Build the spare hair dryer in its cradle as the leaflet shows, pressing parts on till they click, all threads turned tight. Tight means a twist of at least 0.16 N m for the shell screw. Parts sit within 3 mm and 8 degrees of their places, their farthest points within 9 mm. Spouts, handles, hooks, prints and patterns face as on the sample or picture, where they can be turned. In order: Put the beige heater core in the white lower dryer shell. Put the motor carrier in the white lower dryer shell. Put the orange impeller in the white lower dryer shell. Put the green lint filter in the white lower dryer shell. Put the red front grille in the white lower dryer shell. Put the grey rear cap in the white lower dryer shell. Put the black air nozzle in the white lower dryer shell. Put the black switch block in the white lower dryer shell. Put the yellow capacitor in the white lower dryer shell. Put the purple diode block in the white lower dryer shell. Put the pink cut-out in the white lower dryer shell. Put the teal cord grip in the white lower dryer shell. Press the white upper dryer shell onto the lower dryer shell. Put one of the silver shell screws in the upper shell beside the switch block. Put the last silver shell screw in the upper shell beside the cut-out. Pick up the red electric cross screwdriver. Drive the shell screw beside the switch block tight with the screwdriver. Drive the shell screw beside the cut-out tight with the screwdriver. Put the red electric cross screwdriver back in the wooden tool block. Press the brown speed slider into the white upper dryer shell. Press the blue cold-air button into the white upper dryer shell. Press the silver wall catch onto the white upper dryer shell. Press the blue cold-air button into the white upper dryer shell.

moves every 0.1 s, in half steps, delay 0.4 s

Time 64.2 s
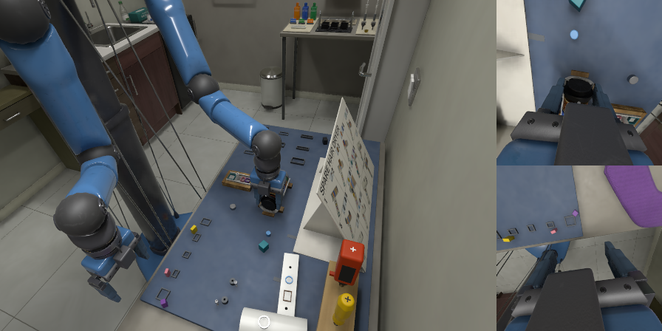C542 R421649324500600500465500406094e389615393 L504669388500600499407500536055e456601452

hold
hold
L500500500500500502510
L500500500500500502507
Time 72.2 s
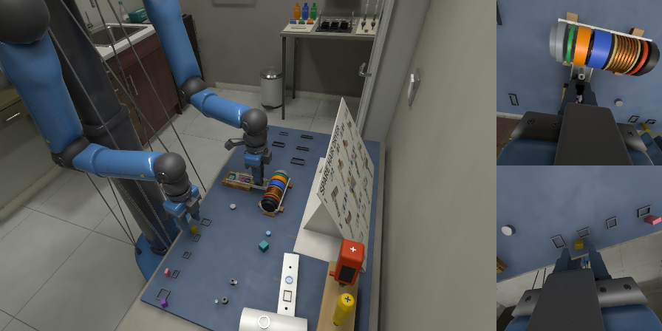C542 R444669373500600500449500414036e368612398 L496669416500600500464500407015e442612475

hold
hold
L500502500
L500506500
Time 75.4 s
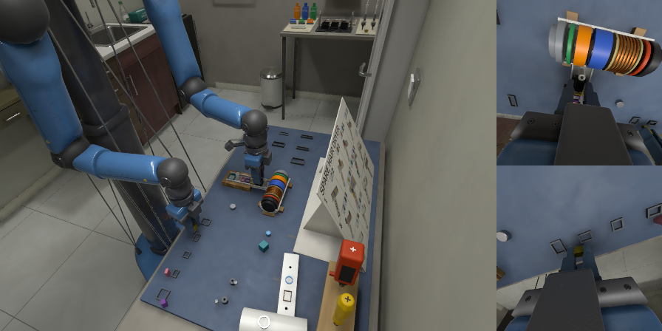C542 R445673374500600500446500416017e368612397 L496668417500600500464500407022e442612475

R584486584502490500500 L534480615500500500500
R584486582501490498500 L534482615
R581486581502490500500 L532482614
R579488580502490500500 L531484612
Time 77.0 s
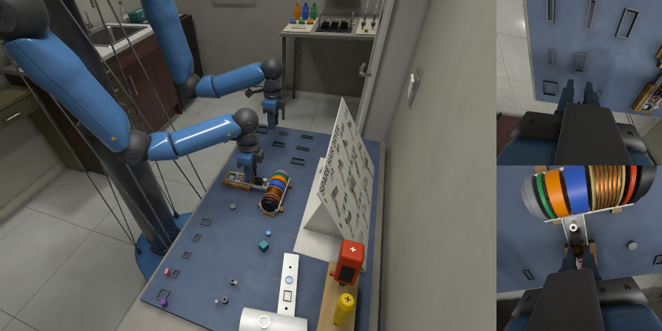C542 R490669419500600500464500407017e413612397 L513656475500600500464500407022e436615490

hold
hold
R500502500
R500506500
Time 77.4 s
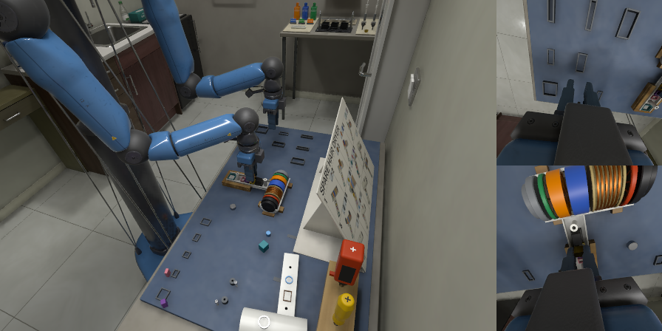C542 R490669419500600500464500407017e413612397 L513656476500600500464500407022e436615490

R500508500
R498510499
R498512499
R500510500
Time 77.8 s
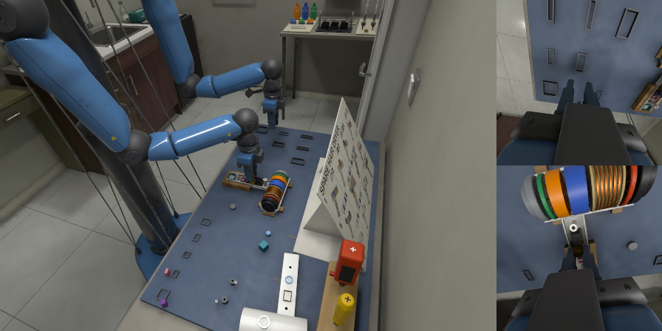C542 R490669419500600500464500407017e413612397 L513656475500600500464500407022e436615490

hold
hold
hold
R500500500500500498510
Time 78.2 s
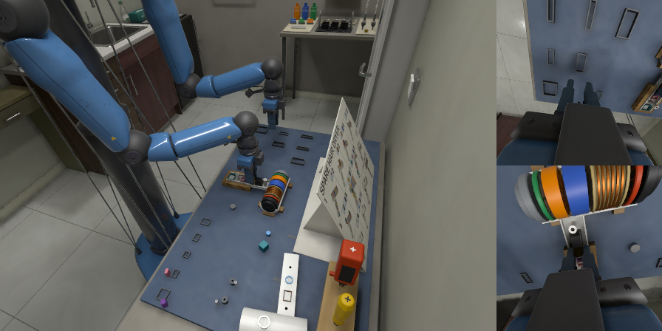C542 R490672418500600500464500407017e413612397 L513656475500600500464500407022e436615490

R500500500500500498507
hold
hold
hold
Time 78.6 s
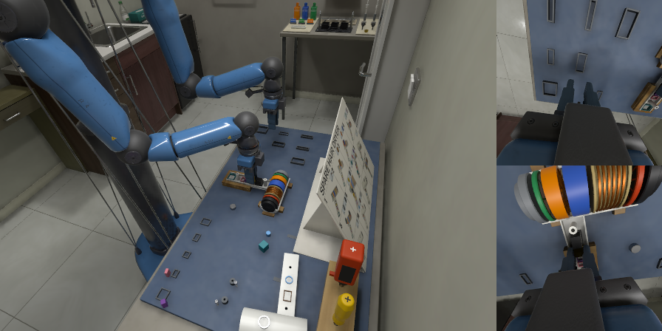C542 R490672419500600500464500407017e413612397 L513656475500600500464500407022e436615490

hold
R498488499
R498466499
R487454479500494500500
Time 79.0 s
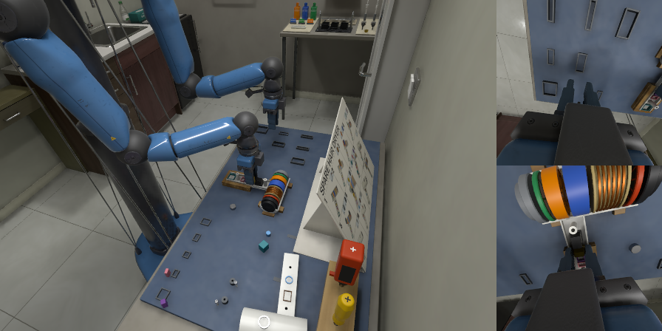C542 R490672419501600500464500407024e413612397 L513656475500600500464500407022e436615490

R468454446500488502500
R453468417500484502500
R443486403498480500500
R438498396498478500506
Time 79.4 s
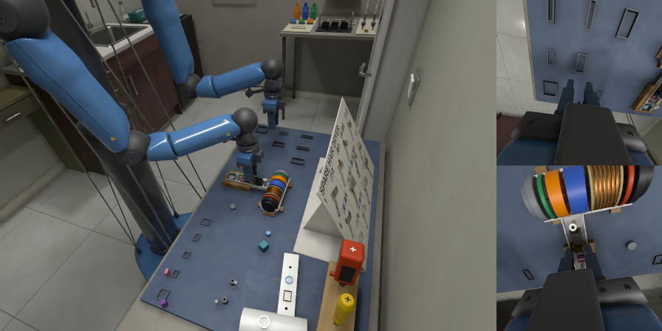C542 R490667418501600500465501406024e412612397 L513656475500600500464500407022e436615490

R440502395500480500500
R440504395498480500500
R440504395498478500500
R440504395498478500500
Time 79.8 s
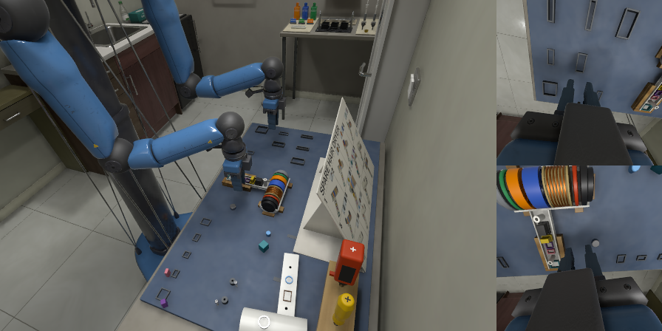C542 R479661399500600500478500403024e402614392 L513656475500600500464500407022e436615490

R440504395498478500500
R440504395498478500500
R441504395498480500500
R440504395496480501500
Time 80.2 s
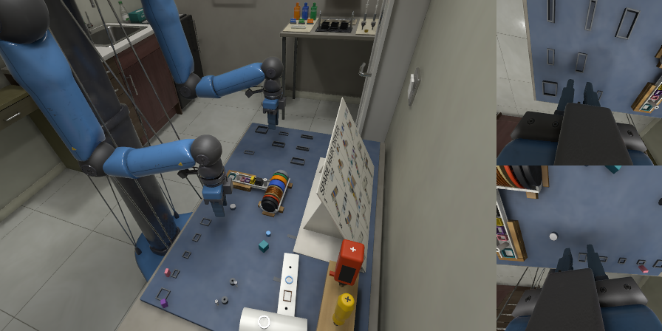C542 R466662376501600501494501400030e389615391 L513656475500600500464500407022e436615490

R440504395496478501500
R439504393499478502500
R439504393499480502500
R443508401498482500500
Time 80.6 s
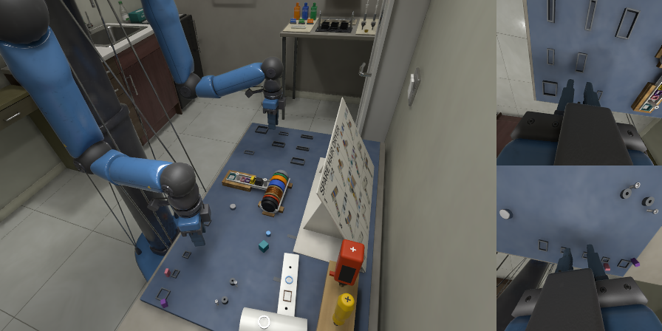C542 R453663353501600501510501400030e385615393 L513656475500600500464500407022e436615490

R450516413498482500500
R464522435499486502500
R478526462499492502500
R490522484
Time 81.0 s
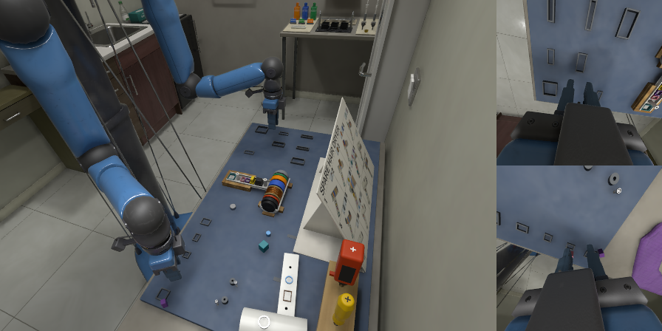C542 R440663330501600501525501403030e389615392 L513656475500600500464500407022e436615490

R497510495
hold
hold
hold
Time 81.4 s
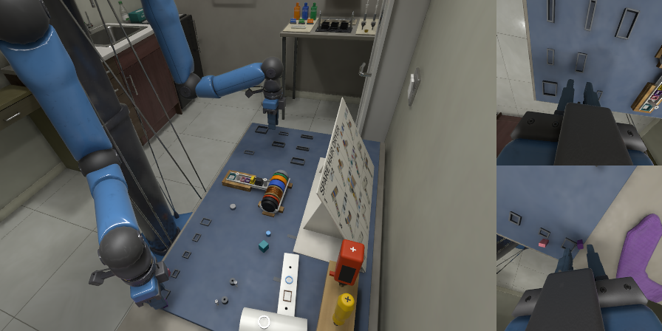C542 R433669319500600501534501406030e392615387 L513656475500600500464500407022e436615490

hold
R500514500
R500526500
R500528500
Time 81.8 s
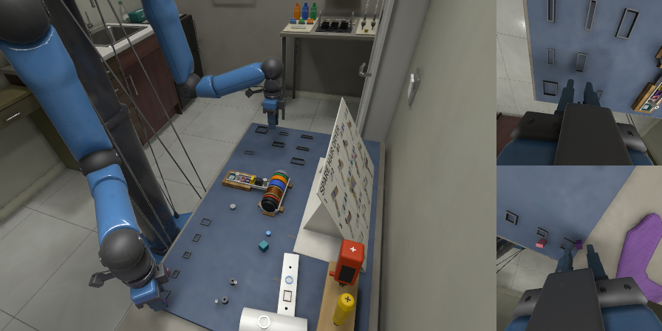C542 R433669318500600501534501406030e392615386 L513656475500600500464500407022e436615490

R500522500
R500514500
R500506500498498499479
hold
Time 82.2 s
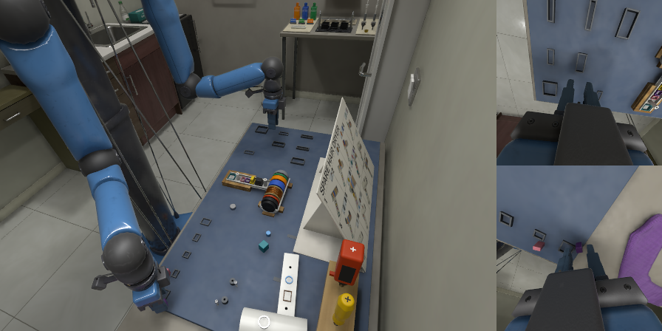C542 R433673318500600501534501406030e392615387 L513656475500600500464500407022e436615490

R500498502500500500500
hold
R500500500
R500500498500500500497
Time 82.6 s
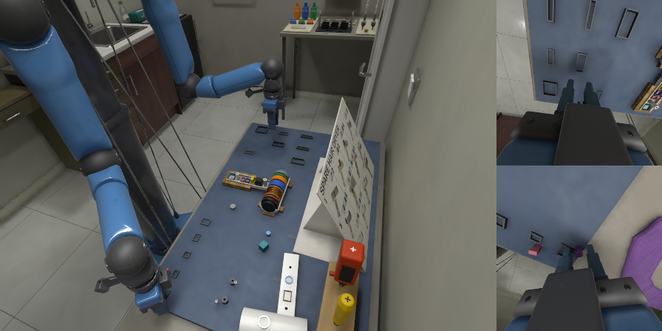C542 R433676318500600500535499406030e392615387 L513656475500600500464500407022e436615490

R500498500
R504484509500504500497
R512470524500508500497
R528472555500510500497
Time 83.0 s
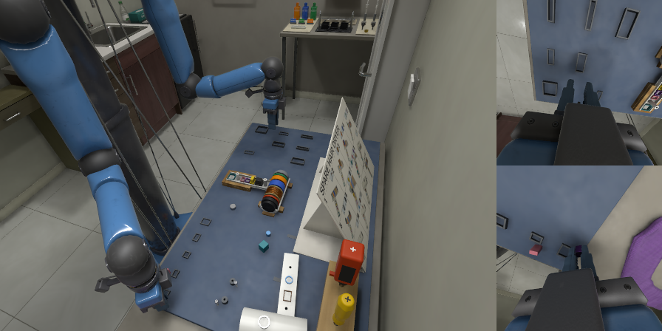C542 R433676318500600500534500406011e392615387 L513656475500600500464500407022e436615490

R543480584500514500497
R551486599502518500497
R551490601502520500497
R551494601502520500500
